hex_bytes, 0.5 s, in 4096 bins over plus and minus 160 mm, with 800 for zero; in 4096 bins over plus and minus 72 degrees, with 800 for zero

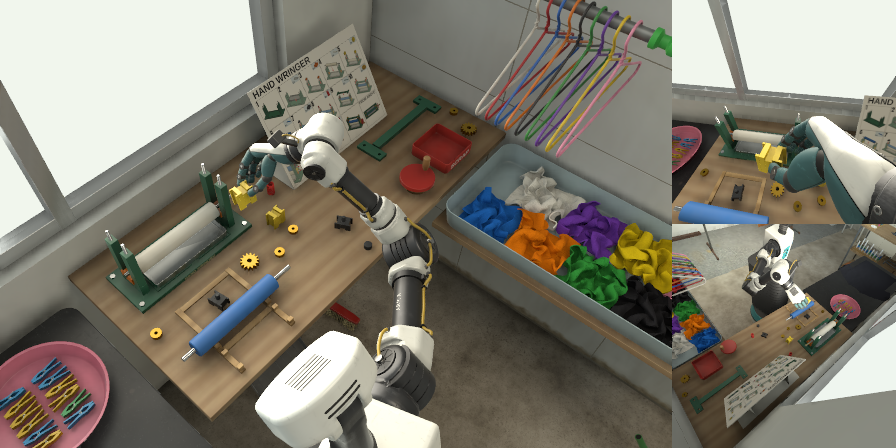R -186 962 870, -44 82 -37, -63 1 77, 27, tips 22 32 124, 22 72 128, 4 76 125, -13 77 122, -28 79 109. Base. Camera 1255, 0 78 62, 100 0 0

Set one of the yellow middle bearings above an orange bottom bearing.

7A9AB785F66F7A39CEDEE800800800800800800800800800800800800800800800800800800
